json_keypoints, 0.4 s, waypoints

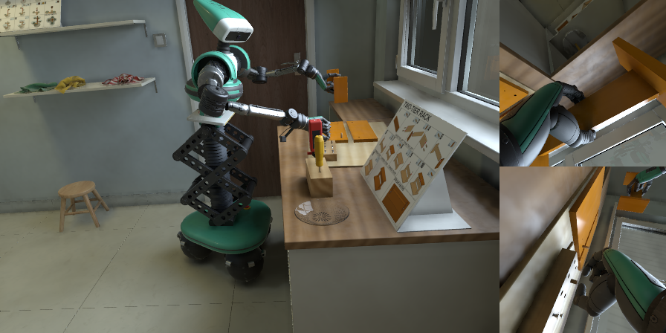R 564 -260 802, 82 -15 -55, 18 98 0, 7, tips 17 31 106, 18 63 108, 6 44 74, -10 41 66, -21 39 59. L 634 338 945, 99 15 1, -1 -1 100, 54, tips 15 -12 124, 24 -81 125, 7 -81 126, -10 -43 56, -22 -42 51. Base. Camera 501 -1820 1291, -18 92 -36, 98 16 -9
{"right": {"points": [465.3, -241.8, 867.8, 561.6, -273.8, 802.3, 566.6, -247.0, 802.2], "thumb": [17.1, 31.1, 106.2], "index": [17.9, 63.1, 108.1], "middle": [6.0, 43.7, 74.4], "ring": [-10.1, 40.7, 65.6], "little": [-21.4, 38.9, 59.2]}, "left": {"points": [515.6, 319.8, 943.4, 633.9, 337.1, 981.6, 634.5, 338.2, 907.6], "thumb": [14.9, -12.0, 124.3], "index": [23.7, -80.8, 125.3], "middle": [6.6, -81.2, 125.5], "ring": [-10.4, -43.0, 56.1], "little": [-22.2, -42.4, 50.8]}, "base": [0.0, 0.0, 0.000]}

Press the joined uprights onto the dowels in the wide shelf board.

{"right": {"points": [476.0, -244.2, 853.2, 572.3, -276.4, 787.8, 577.3, -249.3, 787.6], "index": [17.9, 62.9, 108.0], "middle": [6.0, 43.8, 74.7], "ring": [-10.1, 40.8, 65.5], "little": [-21.2, 39.0, 58.5]}, "left": {"points": [515.6, 319.7, 944.3, 634.2, 336.9, 975.0, 634.4, 338.0, 915.4], "thumb": [17.2, -41.0, 118.3], "index": [22.7, -63.6, 122.3], "middle": [6.0, -64.8, 121.7], "ring": [-10.7, -42.5, 55.9], "little": [-21.7, -41.9, 51.1]}, "base": [0.1, 0.0, 0.000]}
